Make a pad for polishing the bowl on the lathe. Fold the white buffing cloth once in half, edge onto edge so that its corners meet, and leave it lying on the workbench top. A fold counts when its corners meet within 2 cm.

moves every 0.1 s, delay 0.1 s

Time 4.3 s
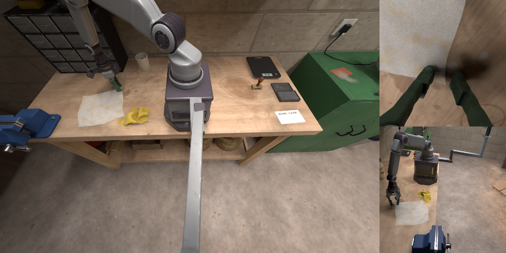C559 R396631397500600500467500594026

hold
R500501500
R500502500
R501503498
R501504497500500500474
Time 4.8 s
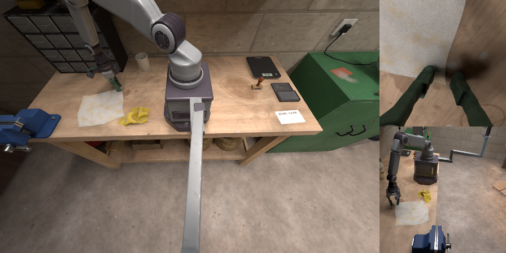C559 R396631396500600500467500594025

R501505496
R501504497
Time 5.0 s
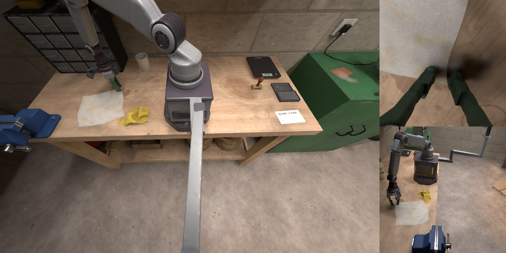C559 R396631396500600500467500594005

hold
R501500499
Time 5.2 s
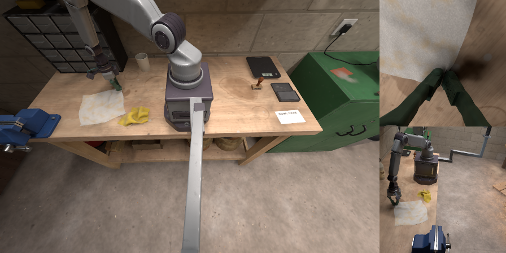C559 R396631395500600500467500594002

R500489496
R499478494
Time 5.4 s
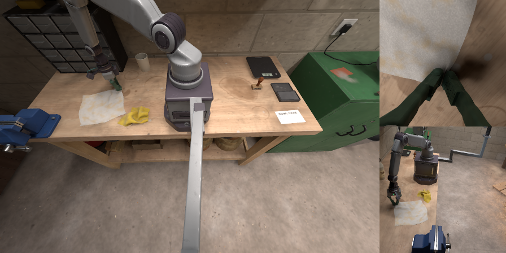C559 R396628394500600500467500594002

R499481496
hold
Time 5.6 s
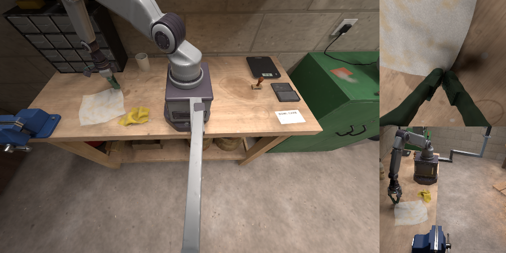C559 R396625394500600500467500594002

hold
hold
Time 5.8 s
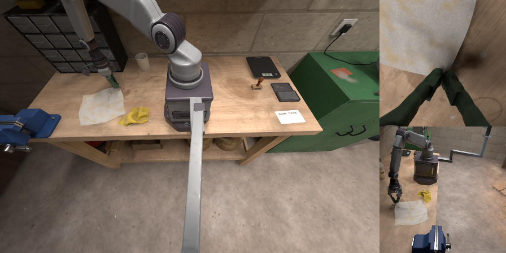C559 R396625394500600500467500594002

hold
hold
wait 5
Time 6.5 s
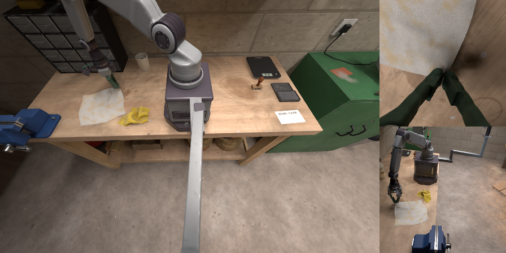C559 R396625394500600500467500594002

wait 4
R496482487
R492466473500500499500
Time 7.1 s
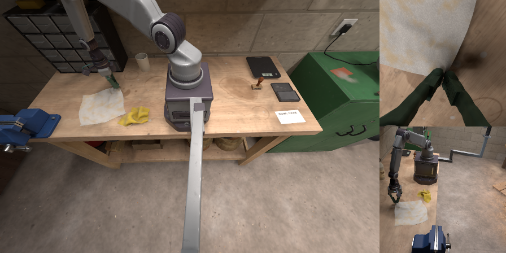C559 R396624393500600500467500594002

R490465462
R490473457
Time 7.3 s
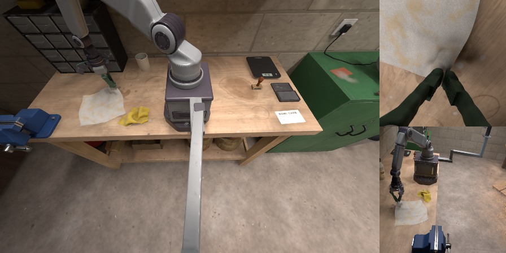C559 R394616386500600500467500594002

R492482454
R496489453
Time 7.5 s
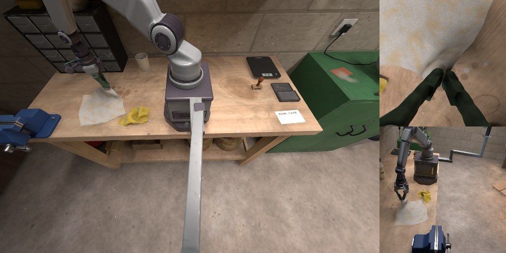C559 R392610377500600501467500594002

R505499455
R515508460
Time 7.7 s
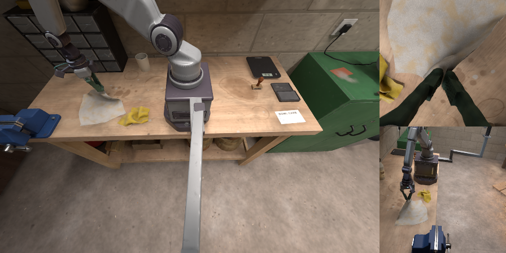C559 R391609366501600501467500594002

R528516470
R538521482
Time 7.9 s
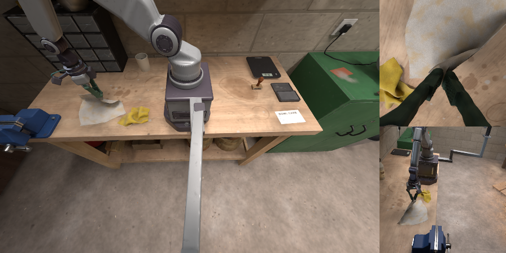C559 R395611358500600500467500594002

R540524492
R535526497
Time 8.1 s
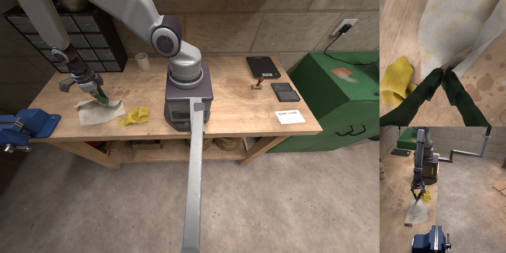C559 R404616355500600500467500594002

R523527500
R512526502
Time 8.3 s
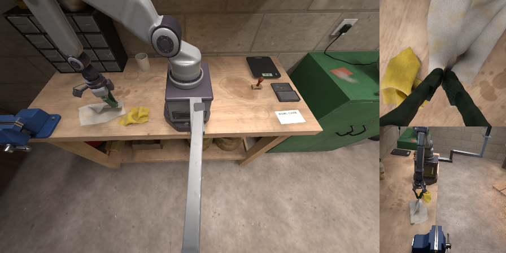C559 R411622354500600500467500594002

R505520502
R501513500
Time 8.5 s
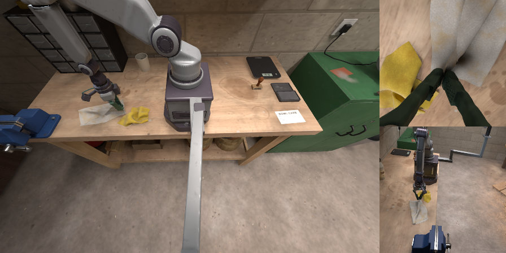C559 R413628355501600500467500594002

R500506500
hold
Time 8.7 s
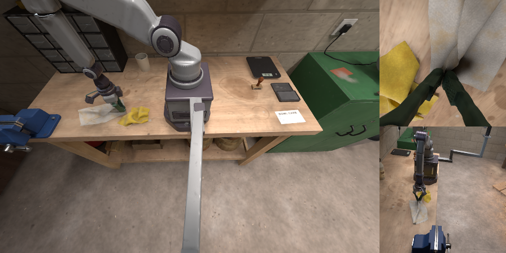C559 R413630355501600500467500594002

hold
hold
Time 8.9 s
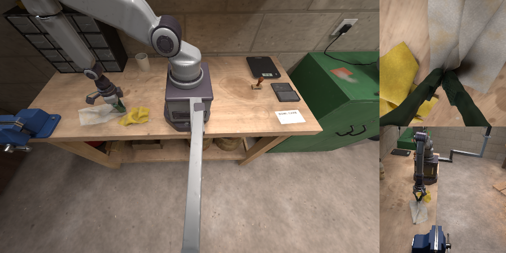C559 R413630355501600500467500594002

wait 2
R500500500500500500514
R500500499500499501500
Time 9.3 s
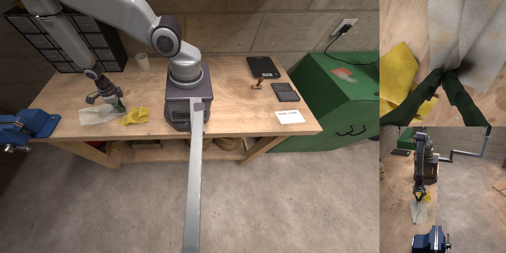C559 R413630355501600500467500594002

R502498494
R504497489500500500500
